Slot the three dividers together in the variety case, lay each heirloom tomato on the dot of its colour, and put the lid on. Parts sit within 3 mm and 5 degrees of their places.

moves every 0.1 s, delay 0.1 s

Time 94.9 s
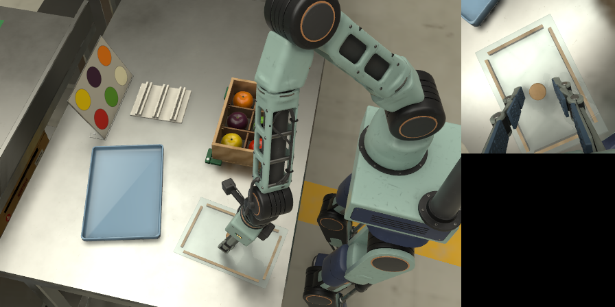C557 R499780379475595517555500583050e526636406

hold
hold
hold
hold
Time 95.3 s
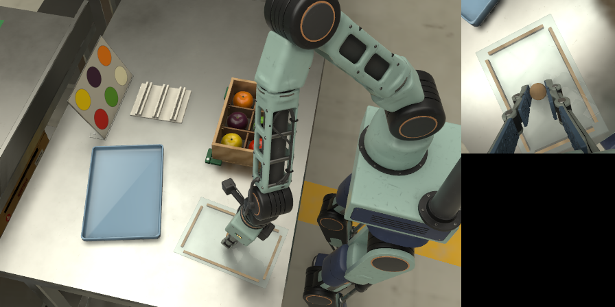C557 R499780379475595517555500583026e526636406

hold
R500490500
R500479500
R500469500500504501500
R500462501500510500500
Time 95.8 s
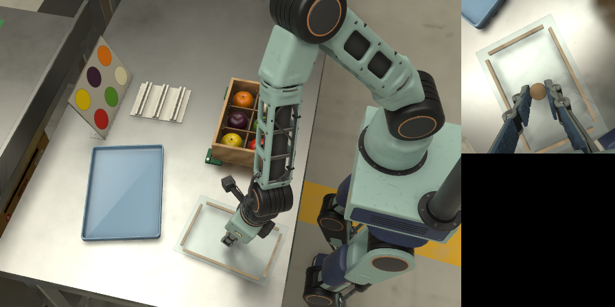C557 R499776379475595517555500583026e529632407

R501457505500516500500
R502456513500521500500
R504467526500523500500
R505479538500523499500
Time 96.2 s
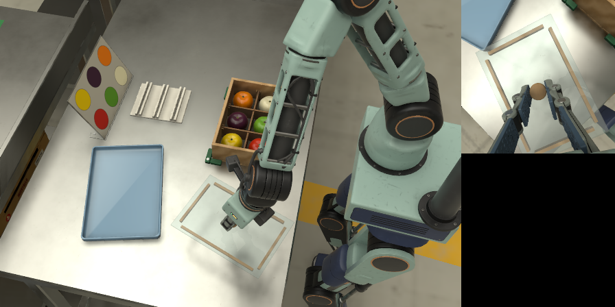C557 R500759382479595522573500569026e543622412

R507490547500522499500e519491515
R508497551501521500500
R508500553501521500500
R507500552501520500500
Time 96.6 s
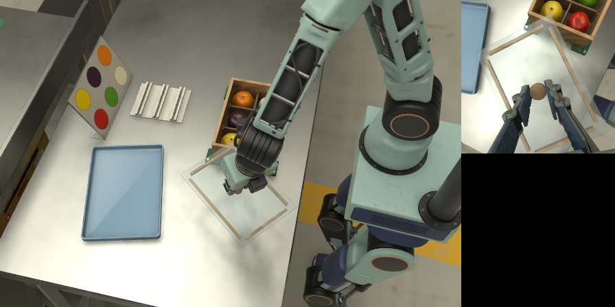C557 R503753404489595528593500537026e554617419

R508499552501520500500
R508499552501520500500
R507499552500520500500
R507499551500520500500
